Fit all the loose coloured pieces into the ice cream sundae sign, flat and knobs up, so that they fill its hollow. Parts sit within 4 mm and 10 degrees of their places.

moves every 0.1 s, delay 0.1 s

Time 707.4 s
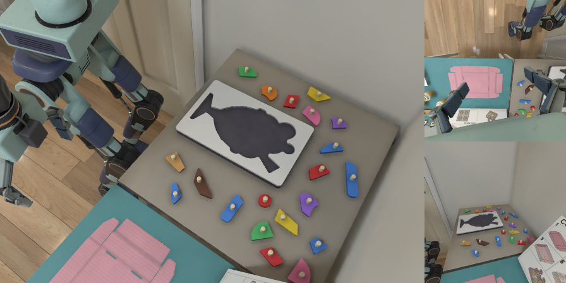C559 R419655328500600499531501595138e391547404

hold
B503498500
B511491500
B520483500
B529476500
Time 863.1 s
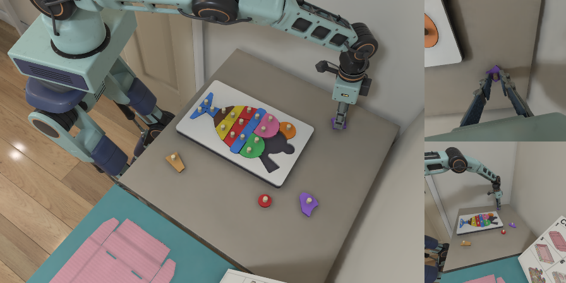C559 R594714398515599493542500591014e502611401

hold
hold
hold
hold
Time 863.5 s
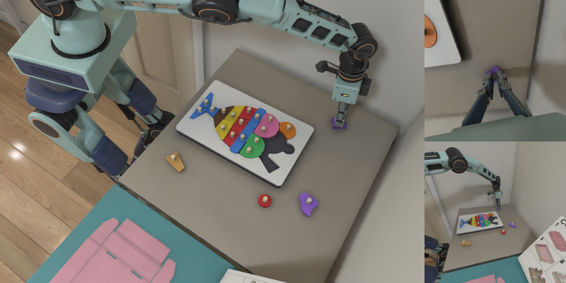C559 R594714398516599493542500591010e502611401

hold
R500496500
R499487500
R498475499500501500500
R495469498500502500500
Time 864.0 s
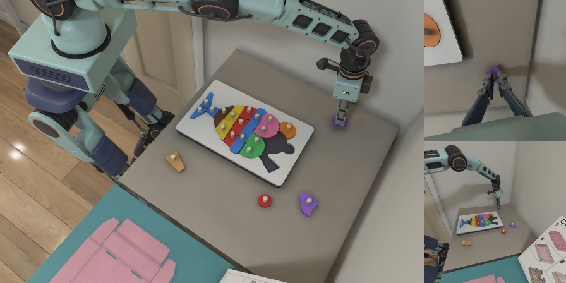C559 R594708398516599493543500590010e501606400

R487474495500507500500
R476482492500513501500
R463492487501519501500e483464487
R453497484501524500500e479460488
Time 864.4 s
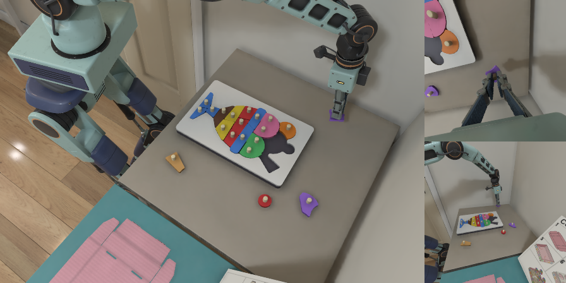C559 R581700394514598490562499578010e496591397

R445500481500527500500e478459493
R443500481500528501500
R447501482501527502500
R452502483501525502500
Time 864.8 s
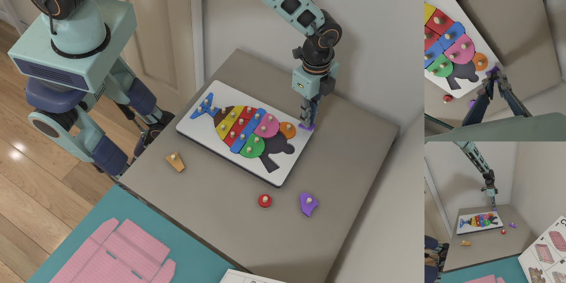C559 R560700387510599486586498552010e486574395

R464505488500519501500
R475508492500513501500
R487510496500507501500
R495510498
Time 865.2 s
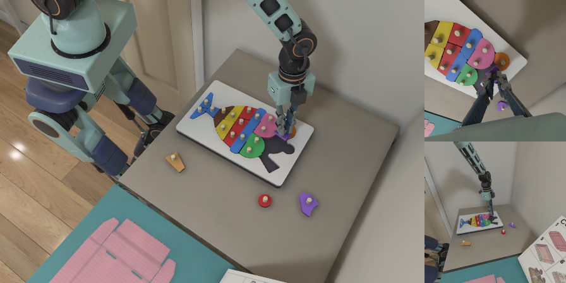C559 R549703383507599485595498532010e484570396

R499510500
R500508500
R500505500
R500503500
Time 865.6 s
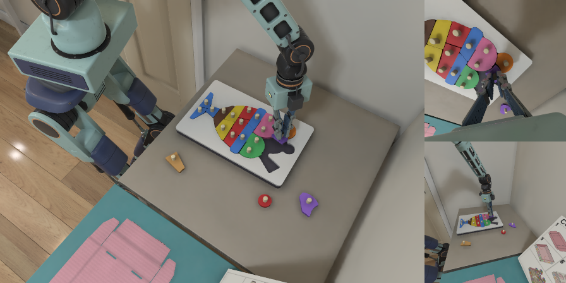C559 R548707383506599485595499532010e485572396

hold
hold
hold
R500500500500501500500
hold
